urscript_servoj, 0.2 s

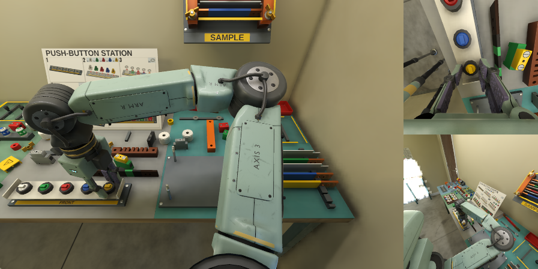R joints -3 110 -79 121 -67 88 28, 373 362 57, 0 -1 -100, 99 14 -1, 35. Torso joints 570. Base. Camera 232 31 484, 67 27 -69, 38 -93 0
servoj([-0.0542, 1.9234, -1.3816, 2.1154, -1.1663, 1.5441, 0.4852])
rq_move(180)
set_torso([0.570])
set_base([0.000, 0.000, 0.0000])

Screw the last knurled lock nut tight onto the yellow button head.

rq_move(160)
set_base([0.000, 0.000, 0.0002])
